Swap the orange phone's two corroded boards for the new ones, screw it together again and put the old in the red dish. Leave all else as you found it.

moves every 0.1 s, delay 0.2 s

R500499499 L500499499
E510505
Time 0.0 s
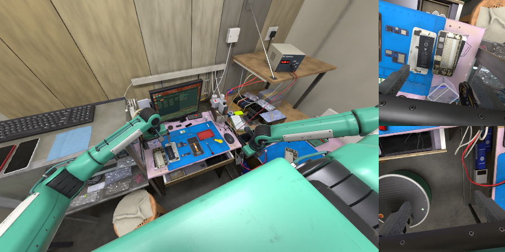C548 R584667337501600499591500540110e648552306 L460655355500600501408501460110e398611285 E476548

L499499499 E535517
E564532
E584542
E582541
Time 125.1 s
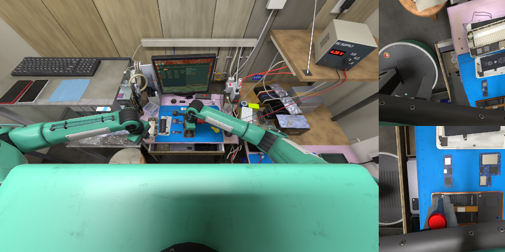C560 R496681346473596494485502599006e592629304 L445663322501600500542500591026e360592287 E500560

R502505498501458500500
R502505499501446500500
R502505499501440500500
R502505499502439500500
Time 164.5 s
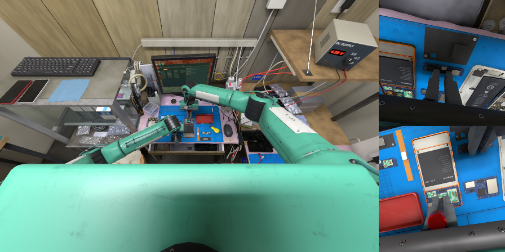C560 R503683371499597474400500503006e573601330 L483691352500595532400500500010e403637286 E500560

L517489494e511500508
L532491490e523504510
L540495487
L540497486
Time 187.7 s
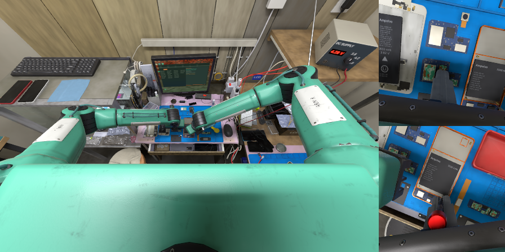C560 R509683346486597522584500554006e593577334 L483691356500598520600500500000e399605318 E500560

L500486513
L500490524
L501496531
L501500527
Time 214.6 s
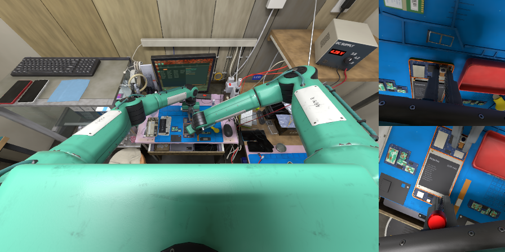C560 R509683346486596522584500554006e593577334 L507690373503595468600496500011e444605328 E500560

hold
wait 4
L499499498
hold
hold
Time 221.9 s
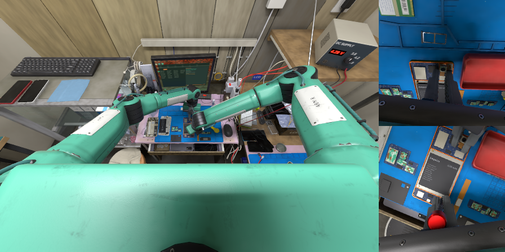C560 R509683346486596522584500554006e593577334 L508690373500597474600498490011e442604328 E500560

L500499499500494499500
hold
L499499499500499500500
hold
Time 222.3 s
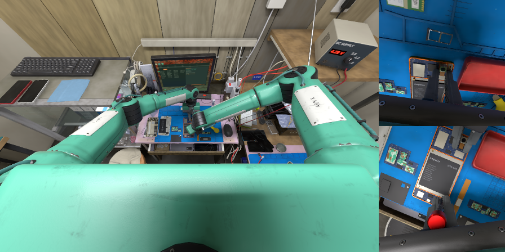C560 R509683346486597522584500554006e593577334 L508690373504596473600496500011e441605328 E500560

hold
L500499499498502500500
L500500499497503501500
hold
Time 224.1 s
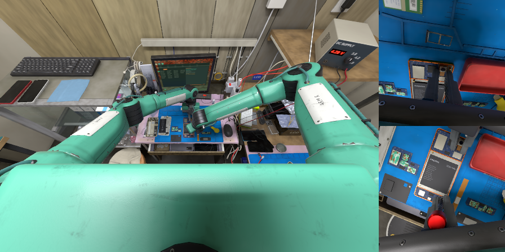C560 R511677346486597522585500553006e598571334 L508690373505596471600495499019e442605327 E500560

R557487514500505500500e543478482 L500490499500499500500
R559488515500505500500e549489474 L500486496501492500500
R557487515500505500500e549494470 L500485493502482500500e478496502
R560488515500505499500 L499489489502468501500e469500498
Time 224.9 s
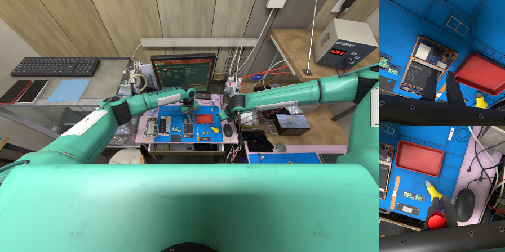C560 R558665359489597524591500542006e636561311 L508684368516597480587496549016e424606326 E500560

R525494506500502499500 L502499486501450503500
R513496504 L505500486500450503500
L507501487500450503500
L508502487500451503500
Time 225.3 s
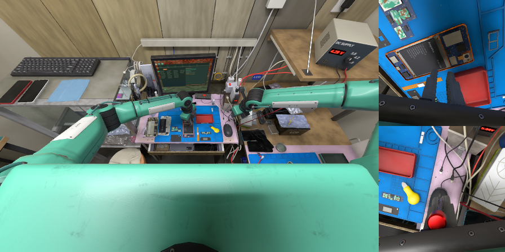C560 R572662362490597524592500538006e642559304 L509683362521598496532497595016e416611321 E500560

L509502486499450503500
L509502486498450503500e515517490
L508502486498450502500
L507501486498450502500
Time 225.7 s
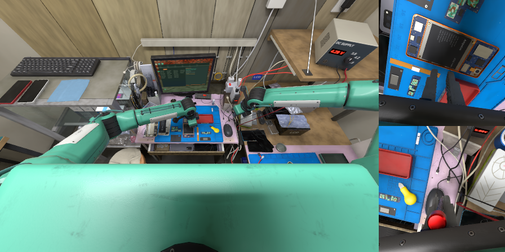C560 R573662363490597524592500538006e642558304 L513685357515599508462498592016e420618316 E500560

L507502484498451501500
L508501485498453501500
L507501486498458500500e519516487
L505501489498467500500
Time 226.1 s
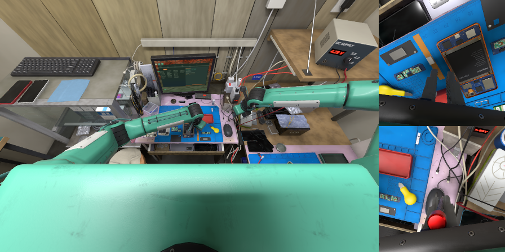C560 R573663363490597524592500538006e642559304 L516686351505599512410499544016e427628309 E500560

R499499499 L503501492499477500500
L501500496499488500500
hold
L499499499
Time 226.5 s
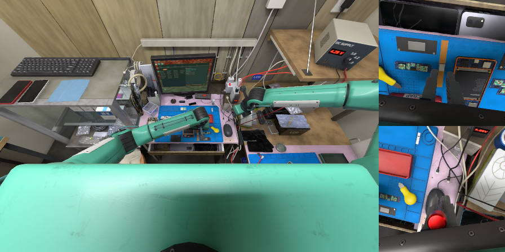C560 R572663363490597524592500538006e642559305 L518686347500599510400500502016e432632306 E500560

hold
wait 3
R498499499
hold
hold
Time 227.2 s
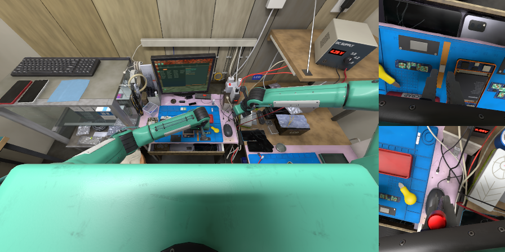C560 R572663363490597524592500538006e642559305 L518686347500600510400500501016e432632306 E500560

hold
L499504499
L499509499501499500500
L499511498
L499508499
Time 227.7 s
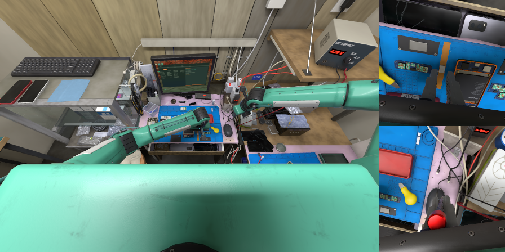C560 R572663363490597524592500538006e642559305 L518688347500599510400500500016e432632305 E500560

L499506499
L499504499
L500502499
hold
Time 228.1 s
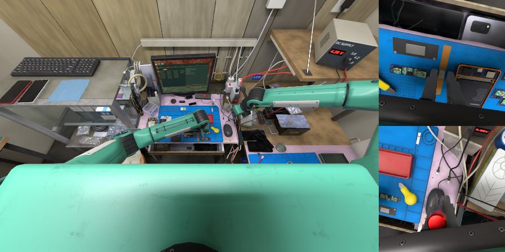C560 R572663363490597524592500538006e642559305 L518691347500599511400500500016e432633304 E500560

hold
L499499499500500500491
hold
hold
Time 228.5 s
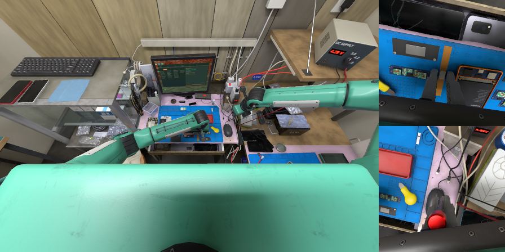C560 R572663363490597524592500538006e642559305 L518692347500599510400500500015e432633304 E500560

L499500499500500500496
L499498500
L497493501
L493487503
L481488509
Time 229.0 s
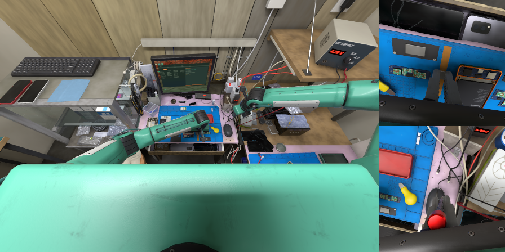C560 R572663363490597524592500538006e642559305 L518691347499599510400499500009e432633304 E500560

L471493516
L468497518e477492505
L471499516e480492504
L480502511
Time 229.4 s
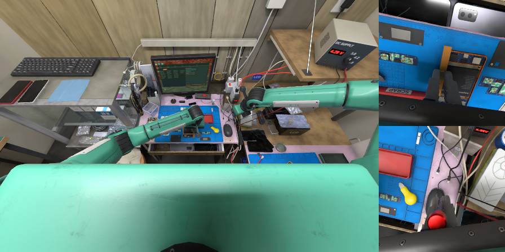C560 R572663363490597524592500538006e642559305 L508688353500599510400500500009e424630306 E500560

L489504505
L495503501
hold
hold
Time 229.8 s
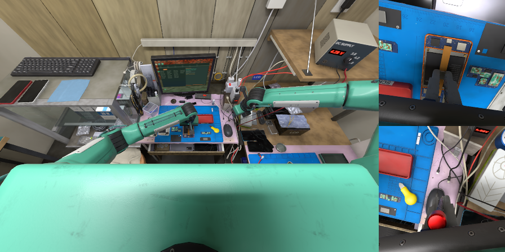C560 R572663363490597524592500538006e642559305 L503689356499599510400499500009e421629306 E500560

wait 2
L499501500500499499500
L499502500500498499500
L499502500
L500502499
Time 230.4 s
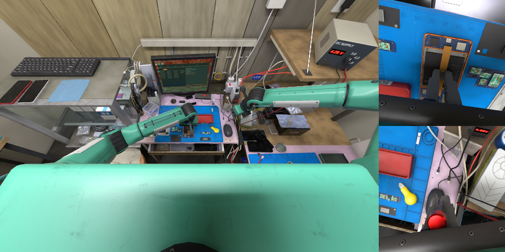C560 R572663363490597524592500538006e642559305 L502690357500599510400500499009e421630305 E500560

hold
L499501499
L499501499
L499502499
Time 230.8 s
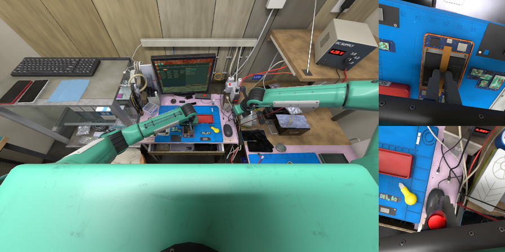C560 R572663363490597524592500538006e642559305 L503690357500599510400500498009e421630305 E500560

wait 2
L499500499
L499499499
hold
R499498498 L499499499500500500510
L499499499500500500507
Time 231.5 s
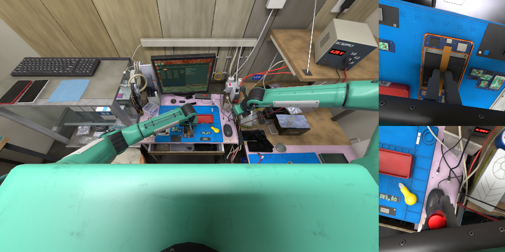C560 R572663363490597524592500538006e642559305 L503691357500599510400500498009e421630305 E500560

hold
L499495499
L501490498
L508487493499500500500
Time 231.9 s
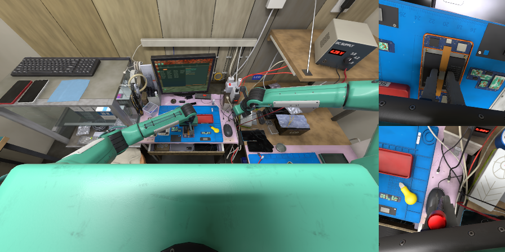C560 R572663362490597524592500538006e642559305 L502690357500599510400500498016e421630305 E500560

L518487486498500500520
L532492477497501500500
L543498470496501500500
L545501468495501500500e538505499
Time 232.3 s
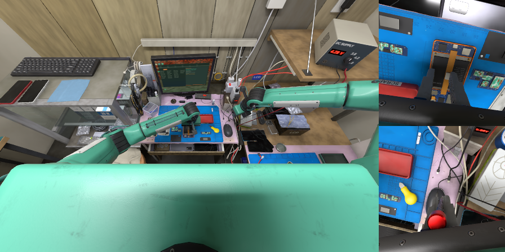C560 R572663362490597524592500538006e642559304 L510686351500600507400500499036e426631306 E500560

L542502470495501500500e536504499
L532501477497501500500e528503498
L522501483498501500500e520502498
L511499491
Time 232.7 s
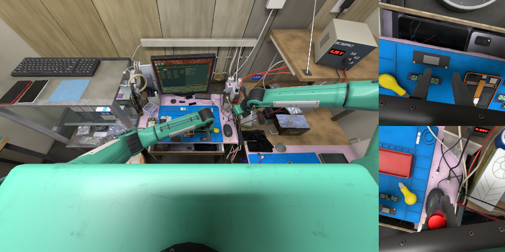C560 R572663362490597524592500538006e642559305 L527687339500600501400500500036e440633305 E500560

hold
hold
hold
hold
hold
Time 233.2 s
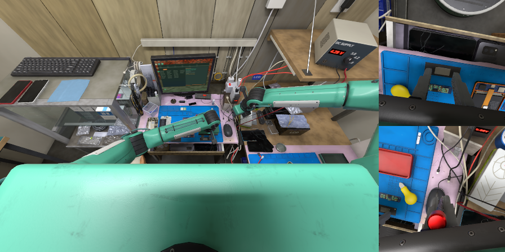C560 R572662363490597524592500538006e642559305 L530687337500600500400500501036e443633304 E500560

hold
L498499500
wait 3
L499504498
L498510498
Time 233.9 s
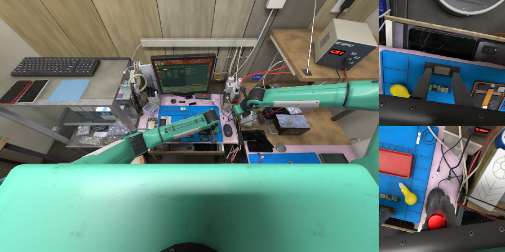C560 R572663363490597524592500538006e642559305 L530687337500600500400500501036e442633304 E500560

L498511498
L499509499
L500506499
L499504499
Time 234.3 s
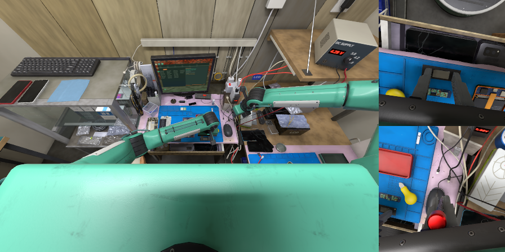C560 R572662363490597524592500538006e642559305 L530691337500600500400500501036e443634303 E500560

hold
L499501499
L499501499500499500487
hold
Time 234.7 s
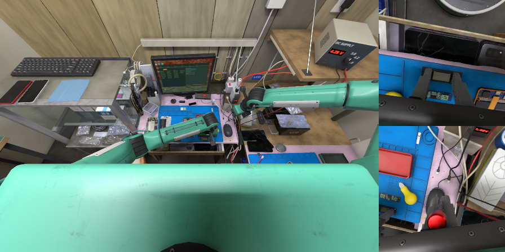C560 R572662363490597524592500538006e642559305 L530692337500600500400500501036e443634303 E500560

hold
hold
L498500499
L495494500500500500490
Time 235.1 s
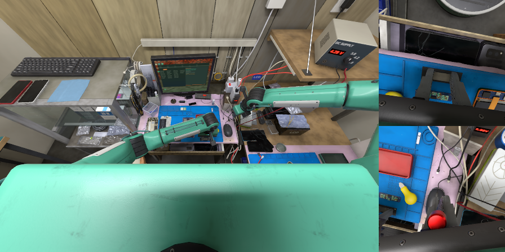C560 R572663363490597524592500538006e642559305 L530692337500600500400500500029e443634303 E500560

L491488501
L479487504
L466492507
L457496509500499500500
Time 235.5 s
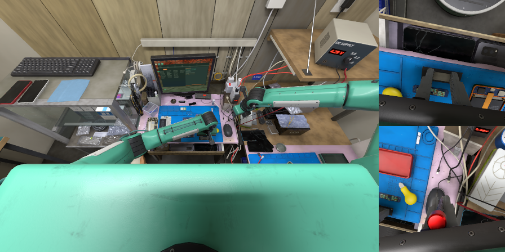C560 R572663363490597524592500538006e642559305 L526689338500600500400500500029e438634303 E500560

L456497509e465495500
L462497508e469494501
L468498507500499500500
L479502504
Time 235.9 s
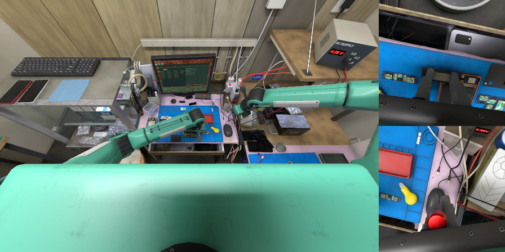C560 R572663363490597524592500538006e642559305 L509688342500600500400500499029e423633303 E500560

L488504502
L495503500
L498501500
hold
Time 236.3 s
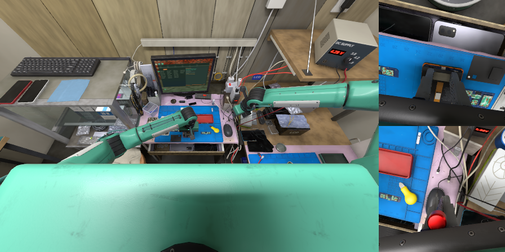C560 R572662362490597524592500538006e642559305 L503689344500600500400500498029e419632302 E500560

L499499499
hold
L499501499
L499502500
L499502500
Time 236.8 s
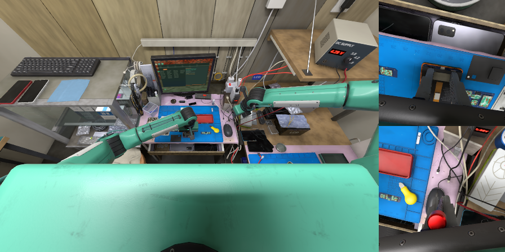C560 R572662363490597524592500538006e642559305 L503689344500600500400500498029e419632302 E500560

L499502499
hold
L499501499
L499501499
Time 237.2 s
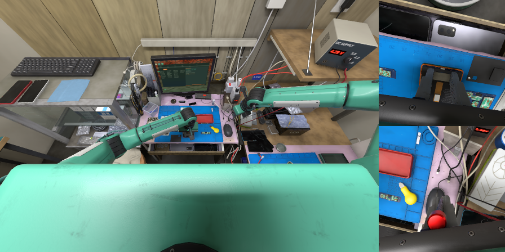C560 R572662363490597524592500538006e642559305 L503690344500600500400500498029e419633301 E500560

L499502499
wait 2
L499500499
L499499499
hold
L499499499500499500510
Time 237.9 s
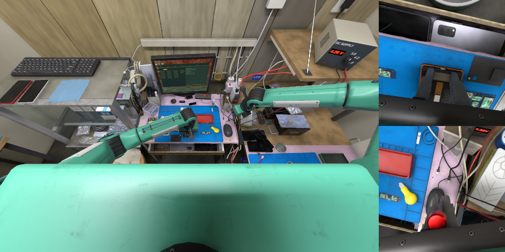C560 R572663363490597524592500538006e642559305 L503690344500600500400500498029e419633301 E500560

L499499499500499500507
L499499499500500500500
hold
hold
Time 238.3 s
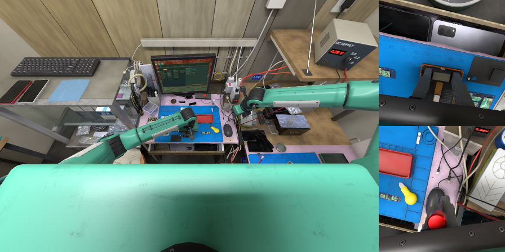C560 R572662363490597524592500538006e642559305 L503690344500600500400500498036e419633301 E500560

L499495499
L498490499
L493487498
L485487497500500500491
L470493494500501500500
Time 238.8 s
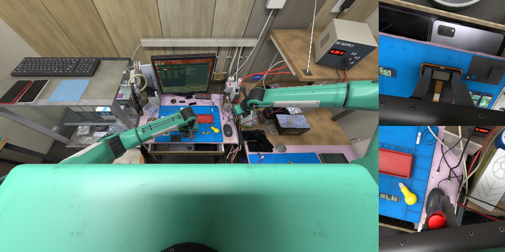C560 R572662362490597524592500538006e642559305 L502688343500600500400500498036e417632301 E500560

L459499492
L457502491500501500500e463493488
L462502492
L472502494500501500500
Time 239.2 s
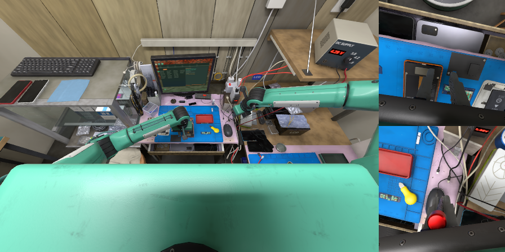C560 R572662362490597524592500538006e642559305 L489686341500600500400500499027e404630297 E500560

L480502495
L490500497
L496499499
hold
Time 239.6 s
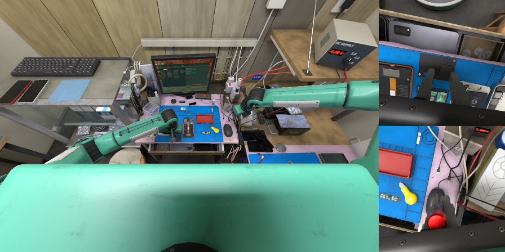C560 R572662363490597524592500538006e642559305 L478687339500600500400500500027e396628294 E500560

hold
L500505500
L499510501
L499511501
